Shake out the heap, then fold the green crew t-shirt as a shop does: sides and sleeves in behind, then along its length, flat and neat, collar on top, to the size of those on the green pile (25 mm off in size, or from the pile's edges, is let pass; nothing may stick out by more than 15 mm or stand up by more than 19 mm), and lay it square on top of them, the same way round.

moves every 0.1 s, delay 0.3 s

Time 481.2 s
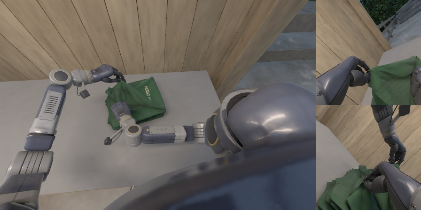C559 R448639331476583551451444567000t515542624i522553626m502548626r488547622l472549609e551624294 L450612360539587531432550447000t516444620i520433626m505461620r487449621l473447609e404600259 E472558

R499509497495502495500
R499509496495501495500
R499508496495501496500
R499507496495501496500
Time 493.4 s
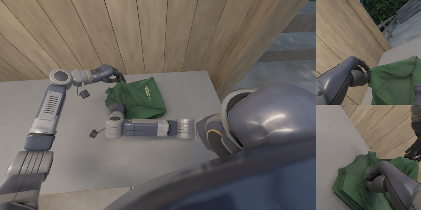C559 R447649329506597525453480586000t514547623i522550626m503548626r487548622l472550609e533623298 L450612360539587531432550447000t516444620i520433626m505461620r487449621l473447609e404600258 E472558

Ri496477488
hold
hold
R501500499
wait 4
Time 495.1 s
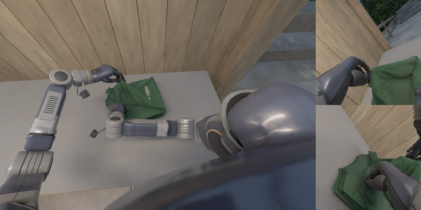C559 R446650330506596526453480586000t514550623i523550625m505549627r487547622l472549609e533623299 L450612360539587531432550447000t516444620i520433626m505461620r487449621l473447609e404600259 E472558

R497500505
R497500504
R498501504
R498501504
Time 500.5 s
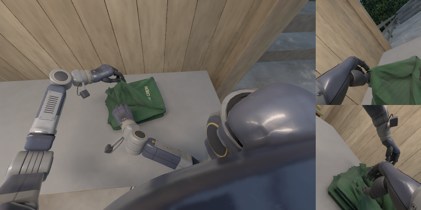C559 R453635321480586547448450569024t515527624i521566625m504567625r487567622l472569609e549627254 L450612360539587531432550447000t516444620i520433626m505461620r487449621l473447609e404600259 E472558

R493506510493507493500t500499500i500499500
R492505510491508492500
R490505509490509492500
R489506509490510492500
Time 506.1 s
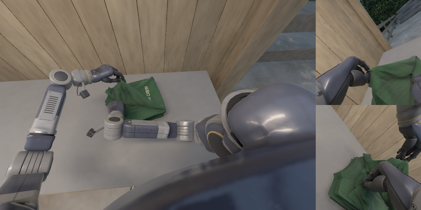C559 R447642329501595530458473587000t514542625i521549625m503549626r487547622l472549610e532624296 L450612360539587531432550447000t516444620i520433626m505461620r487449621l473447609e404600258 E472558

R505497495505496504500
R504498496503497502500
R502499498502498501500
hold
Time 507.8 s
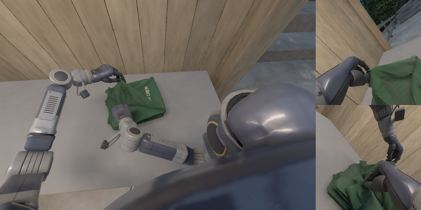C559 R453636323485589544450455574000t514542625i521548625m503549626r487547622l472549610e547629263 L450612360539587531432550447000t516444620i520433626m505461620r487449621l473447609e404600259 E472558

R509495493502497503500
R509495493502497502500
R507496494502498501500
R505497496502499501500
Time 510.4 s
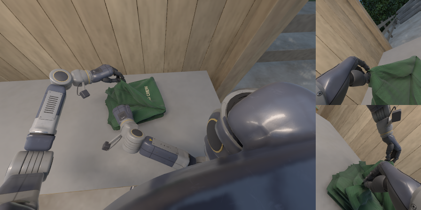C559 R453636323484588544451454574000t514542625i521548625m503549626r487547622l472549610e547628257 L450612360539587531432550447000t516444620i520433626m505461620r487449621l473447609e404600259 E472558

R491503509498502498500
R491504510498502498500
R492505510499503498500
R493505509499503498500
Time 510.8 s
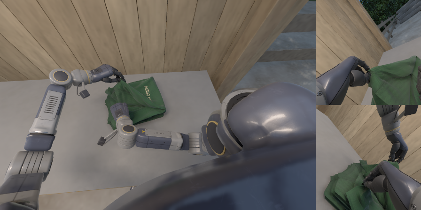C559 R449639327489589543452457577000t514543625i521549625m503549626r487547622l472549610e545628283 L450612360539587531432550447000t516444620i520433626m505461620r487449621l473447609e404600258 E472558

R493506509498502498500
R493507509498503498500
R494507509498504498500
R494508508498503499500
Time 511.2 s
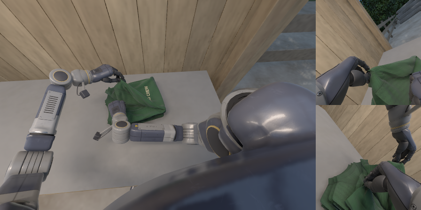C559 R446641332493591542454460579000t514543625i521549625m503549627r487547622l472549610e539625293 L450612360539587531432550447000t516444620i520433626m505461620r487449621l473447609e404600259 E472558

R495508507498503499500
R496507506498503499500
R498505504498502499500
R499503503499501499500
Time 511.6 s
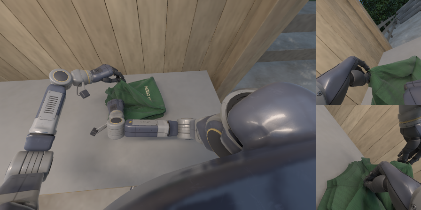C559 R443645336497592539457464583000t514543625i521549625m503549627r487547622l472549610e534623298 L450612360539587531432550447000t516444620i520433626m505461620r487449621l473447609e404600258 E472558

R500502501
hold
R501500499
hold
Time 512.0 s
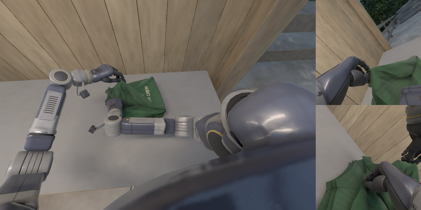C559 R442647338500593537459466585000t514543625i521549625m503549627r487547622l472549610e531622301 L450612360539587531432550447000t516444620i520433626m505461620r487449621l473447609e404600258 E472558

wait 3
R501500498
R501501497
R501502496
R501502496501500499500
hold
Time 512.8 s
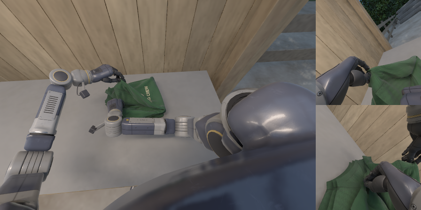C559 R442648338500593537459466585000t514543625i521549625m503549627r487547622l472549610e531622300 L450612360539587531432550447000t516444620i520433626m505461620r487449621l473447609e404600258 E472558

R500500499
hold
hold
R502499500499500501500t506537479
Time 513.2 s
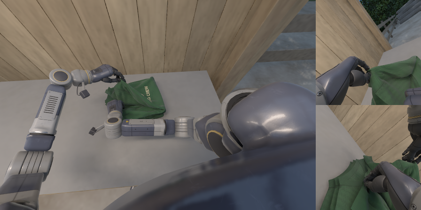C559 R442648337501593538458466584000t514543625i521549625m503550627r487547622l472549610e531622300 L450612360539587531432550447000t516444620i520433626m505461620r487449621l473447609e404600259 E472558

Rt505527486i499490495m502493495r500504500l499504500
R501498500t502505496i500502499m501505498r500511501l499510500
R501497499t501489500i500512500m501510498r500512500l500514500
R501496499t501485501i499513500m500512500r500513500l500512500
R501495499t502485501i499512499m500510500l501507500
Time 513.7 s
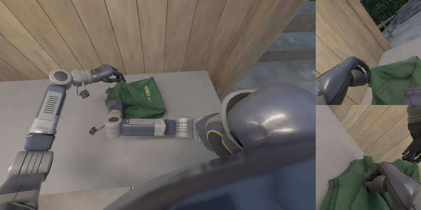C559 R442648337500593537459467585000t514543624i521549625m503550627r487548622l472550609e532622300 L450612360539587531432550447000t516444620i520433626m505461620r487449621l473447609e404600258 E472558

R501492499t501494500i499505500m500505500l501504500
R501489498t500499500i500501500m500501500
R503486496501499500500t500501500m500499500
R507483493502497501500i500499500
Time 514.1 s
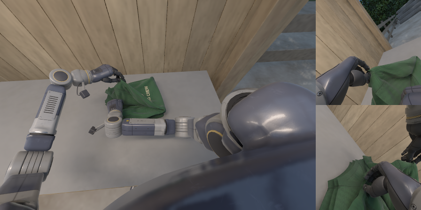C559 R442647337500593537459467585017t515531624i521563625m504563625r487563622l472564609e532622300 L450612360539587531432550447000t516444620i520433626m505461620r487449621l473447609e404600258 E472558

R515482487503493504500t500501500e521507488
R520482482504490506500e533512473
R520487484503491505500e530513462
R517494488502493503500
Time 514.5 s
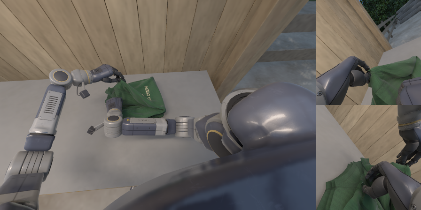C559 R444641335499592538457465583019t515530624i521564625m504564625r487564622l473566609e533622299 L450612360539587531432550447000t516444620i520433626m505461620r487449621l473447609e404600258 E472558

R512495489501494503500e514509443
R510493490501495504500e505504425
R514496491502495503500e503497423
R519500489502493502500e507489430
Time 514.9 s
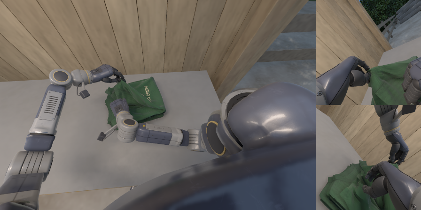C559 R451636329487590541449459576018t515530624i521564625m504564625r487564622l473566609e545628284 L450612360539587531432550447000t516444620i520433626m505461620r487449621l473447609e404600259 E472558

R527501486501490503500e512480429
R535501485500487505500e519473436
R537501487501487505500e529477460
R534501491502489503500e538484487
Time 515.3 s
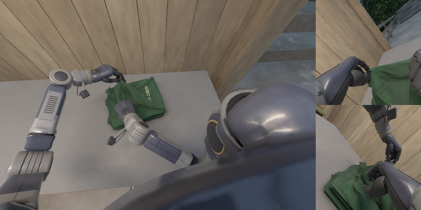C559 R456634325479589540444455570018t515530624i521564625m504564625r487564622l473566609e548627252 L450612360539587531432550447000t516444620i520433626m505461620r487449621l473447609e404600259 E472558

R526502495500491502500e535491503
R517501499499493502500e524495508
R509500500499496501500e513498506
R504500499e504500503
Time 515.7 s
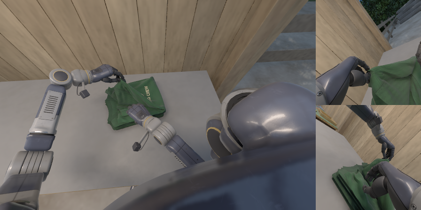C559 R470634319466587536435451558018t515530624i521564625m504564625r487564622l473566609e561617233 L450612360539587531432550447000t516444620i520433626m505461620r487449621l473447609e404600259 E472558

hold
hold
hold
hold
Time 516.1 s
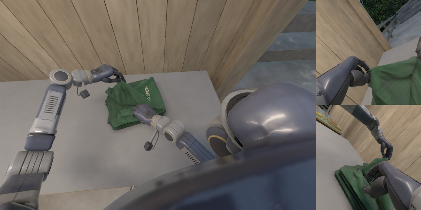C559 R475635318462587532432450554018t515530624i521564625m504564625r487564622l473566609e568615235 L450612360539587531432550447000t516444620i520433626m505461620r487449621l473447609e404600259 E472558

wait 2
Rt514505500i501512502m500505502r500501500
Rt538522492i503541498m500529505r500512503l498504500
Rt548540477i504559487m500559498r498541500l493520498
Rt534553462i504558475m500569484r496566485l489541489
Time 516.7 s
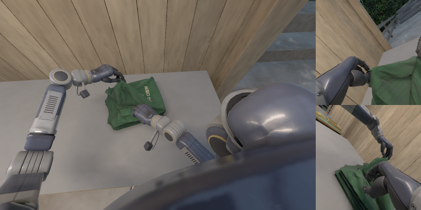C559 R475635318462587532432450554019t516531624i521564625m504564625r487564622l473566609e568615235 L450612360539587531432550447000t516444620i520433626m505461620r487449621l473447609e404600259 E472558

Rt502554457i503536478m501555474r496561475l489545480
Rt489535472r498537477l493533479
Rt490515487i501508492m501513488l499516487
Rt493504499i501505494m500506494r500505495l500507493
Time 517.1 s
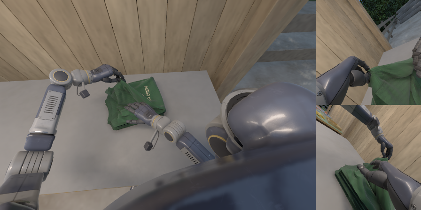C559 R475635318462587532432450554039t570578595i525631609m504632620r484620617l463598604e568615235 L450612360539587531432550447000t516444620i520433626m505461620r487449621l473447609e404600259 E472558

R500500499m500503497
R498503499500499500500r500501498l500501499
R496506500500498500500t499501499r500500499
R493511502500497500500t501500499
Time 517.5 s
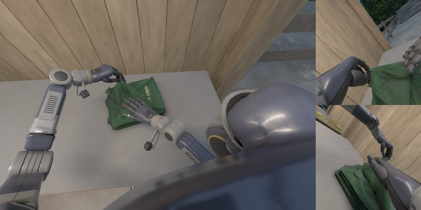C559 R475635318462587532432450554030t557603575i527643598m505653602r483645598l460622586e568615235 L450612360539587531432550447000t516444620i520433626m505461620r487449621l473447609e404600259 E472558

R490515502499496500500
R488518503499495500500t500500499
R488520504500494500500
R489521505500494500500
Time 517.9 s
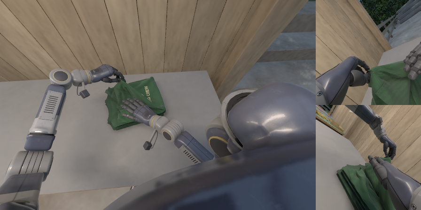C559 R472639319461587531430451552030t556604575i527643596m505653602r482645597l460623585e568617238 L450612360539587531432550447000t516444620i520433626m505461620r487449621l473447609e404600259 E472558

R489521506499494500500
R490522506499494500500
R490522507500494500500
R491521508500494499500
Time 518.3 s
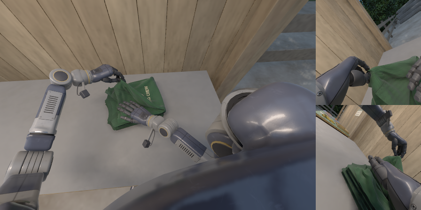C559 R467648321459587526426451546030t555604574i527643596m505653602r482645597l460623585e567620246 L450612360539587531432550447000t516444620i520433626m505461620r487449621l473447609e404600259 E472558

R492521508499495499500
R494520505500497499500
R497518502500498499500
R499514500500499500500
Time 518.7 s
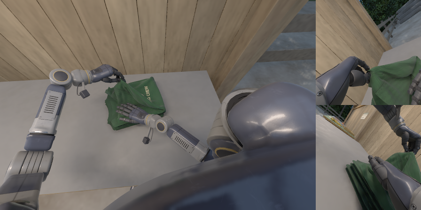C559 R462658325457588521421452540030t555604574i527643596m505653602r482645597l460623585e565624254 L450612360539587531432550447000t516444620i520433626m505461620r487449621l473447609e404600259 E472558

R500510499
R500505499
hold
hold
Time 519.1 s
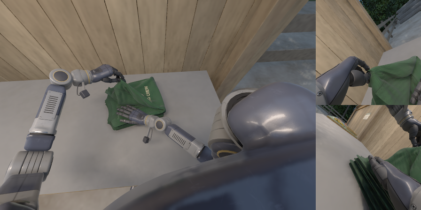C559 R461665326457588520420453538030t555604574i527643596m505654602r482645597l460623585e563625258 L450612360539587531432550447000t516444620i520433626m505461620r487449621l473447609e404600259 E472558

R501500499
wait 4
R500501499
R500502499
hold
hold
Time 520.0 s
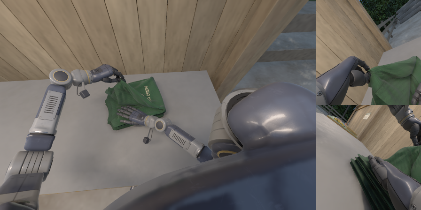C559 R461666326457588520420453538030t555604574i527643596m505654602r482645597l460623585e563625258 L450612360539587531432550447000t516444620i520433626m505461620r487449621l473447609e404600259 E472558

R501501499
R501502499
R500502500
R500501500
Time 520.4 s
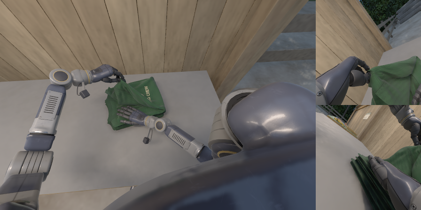C559 R461667326457588520420453538030t555604574i527643596m505654602r482645597l460623585e563625258 L450612360539587531432550447000t516444620i520433626m505461620r487449621l473447609e404600259 E472558

R500501499
R501502499
R501502499l500500499
R500502499m499499501
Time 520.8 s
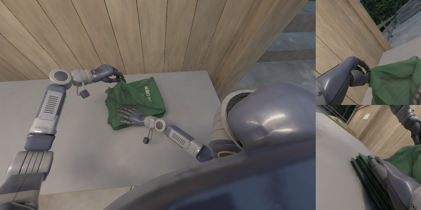C559 R461668326457588520420453538030t555604574i527643596m505654602r482645597l460623585e563625258 L450612360539587531432550447000t516444620i520433626m505461620r487449621l473447609e404600259 E472558

R500502499
hold
R501502499m500498502l500499501
Rr500500501
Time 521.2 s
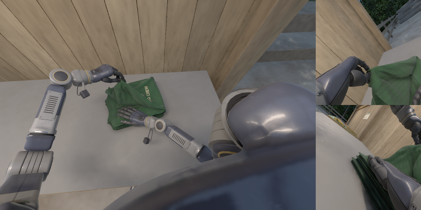C559 R461668326457588520420453538030t555604574i527644596m505654601r482645597l460623585e563625258 L450612360539587531432550447000t516444620i520433626m505461620r487449621l473447609e404600259 E472558

Ri499500501
Rm500498503
Ri499499502
Rm500497504r500501499
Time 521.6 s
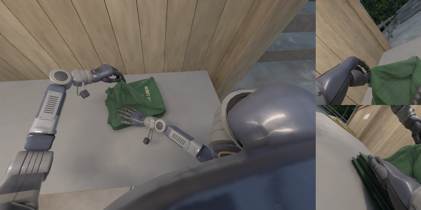C559 R461669326457588520420452538031t555604574i527644596m504654601r482646597l460623584e563625259 L450612360539587531432550447000t516444620i520433626m505461620r487449621l473447609e404600259 E472558

Rl500499501
R500499500r500501498
R500494500i500499500m500497503
R501487499m500497503l500500501
R501480499r500501498
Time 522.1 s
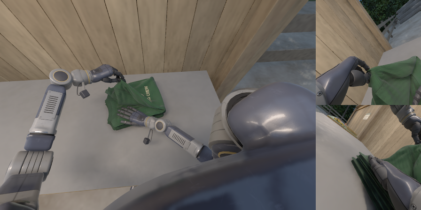C559 R461669326457588520421452537031t555604574i526644597m504654601r482646596l460623585e563625259 L450612360539587531432550447000t516444620i520433626m505461620r487449621l473447609e404600259 E472558

R504475497500500499500i500499500m500501499r500501498
R510474491i500499500m500502498
R517476486i501504495m500502498l500500499
R520483485500499500500
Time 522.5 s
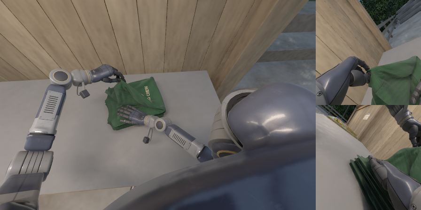C559 R461664326457588520420453538027t555604574i526641601m504651605r482644599l460623585e563625257 L450612360539587531432550447000t516444620i520433626m505461620r487449621l473447609e404600259 E472558

R522489487500497500500i501505494r500503497
R525492488500497500500
R527494488500497500500r500503496
R528496488500497500500i500499500r500502497
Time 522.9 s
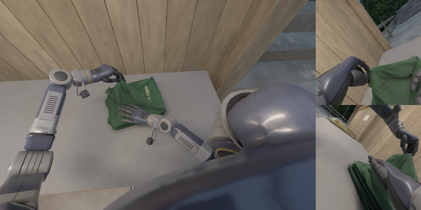C559 R467654321458589520420454537028t555604574i526640601m504653602r483642601l460622585e570622253 L450612360539587531432550447000t516444620i520433626m505461620r487449621l473447609e404600259 E472558

R526497490500498500500i500503496r500500499
R520498492500498500500r500499501
R513499495r500499501
R506500498
